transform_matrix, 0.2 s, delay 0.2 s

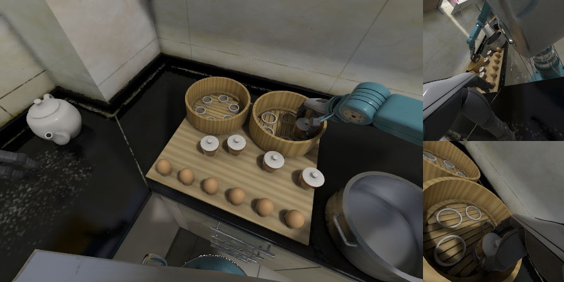R 578 -248 62, 0 -1 -100, 99 17 0, 50, tips 15 15 124, 21 79 126, 4 79 125. L 241 412 211, 1 0 -100, -37 93 0, 96, tips 15 12 123, 21 -106 124, 4 -106 125. Base. Head 6 54. Camera 148 8 534, 58 6 -81, 11 -99 0
right matrix: -0.172 0.985 0.001 0.578 0.985 0.172 -0.005 -0.248 -0.005 0.000 -1.000 0.062; gripper: 0.050; thumb: 0.015 0.015 0.124; index: 0.021 0.079 0.126; middle: 0.004 0.079 0.125
left matrix: -0.931 -0.365 0.005 0.241 -0.365 0.931 -0.003 0.412 -0.004 -0.005 -1.000 0.211; gripper: 0.096; thumb: 0.015 0.012 0.123; index: 0.021 -0.106 0.124; middle: 0.004 -0.106 0.125
base: 0.000 0.000 0.000
head: 0.112 0.948

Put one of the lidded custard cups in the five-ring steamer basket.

right matrix: -0.170 0.985 0.001 0.578 0.985 0.170 -0.005 -0.249 -0.005 0.000 -1.000 0.052; gripper: 0.049; thumb: 0.015 0.013 0.124; index: 0.021 0.080 0.126; middle: 0.004 0.080 0.125
